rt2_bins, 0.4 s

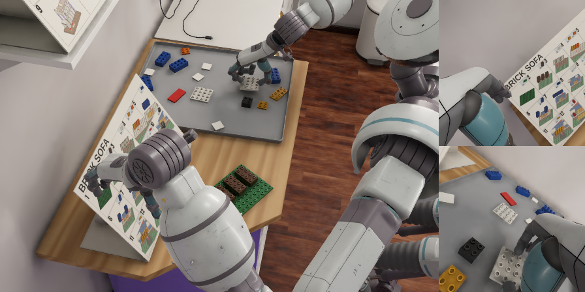R 648 -138 32, -1 0 -100, 94 34 -1, 31, tips 23 21 138, 25 92 135, 9 54 85. L 578 605 303, 0 0 -100, -100 0 0, 119, tips 21 14 152, 30 -130 154, 6 -130 154. Base. Camera 107 1064 1183, 32 -58 -75, -87 -49 1

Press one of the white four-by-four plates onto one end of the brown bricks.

0 128 128 139 128 128 128 220 128 128 128 128 128 128 128 128 125 128 128 128 128 128 128 0 128 128 128 128 128 128 128 128 128 128 128 128
